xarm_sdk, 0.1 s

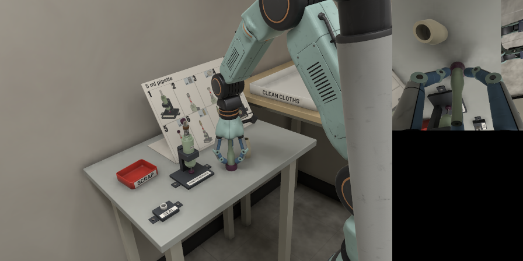R 410 -143 802, 1 0 -100, -58 82 0, 30, tips 0 -24 147, 20 11 146, -20 11 147. Base. Camera -106 541 1351, 62 -64 -46, -75 -65 -10
arm.set_servo_cartesian([410.1, -143.0, 802.3, -179.9, 0.4, -144.8])
arm.set_gripper_position(181)
arm.move_thumb(0.0, -24.2, 146.6)
arm.move_index(19.6, 11.4, 146.5)
arm.move_middle(-19.5, 11.4, 146.8)
base.move(0.0, 0.0, 0.0)

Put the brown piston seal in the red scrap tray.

arm.set_gripper_position(205)
arm.move_thumb(0.0, -25.1, 146.5)
arm.move_index(21.9, 12.7, 146.5)
arm.move_middle(-22.3, 13.1, 146.8)
base.move(-0.2, 0.1, 0.0)
